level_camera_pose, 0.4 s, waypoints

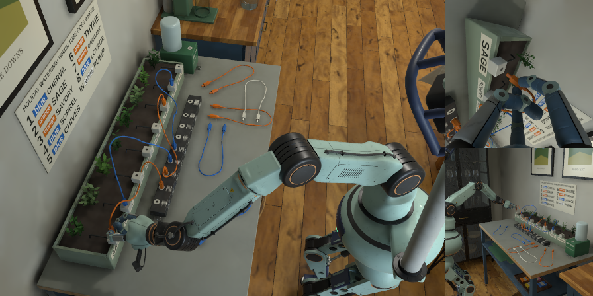R -308 1085 582, -83 45 31, -40 -89 23, 16, tips 0 27 102, 10 2 144, -11 1 144. Base. Camera 2072, 0 77 64, 100 -1 0
R423771395417545531460411523016t500500500i500500500m500500500 B500500500

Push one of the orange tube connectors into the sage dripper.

R422773396416545531461411522001i486498492m514499492
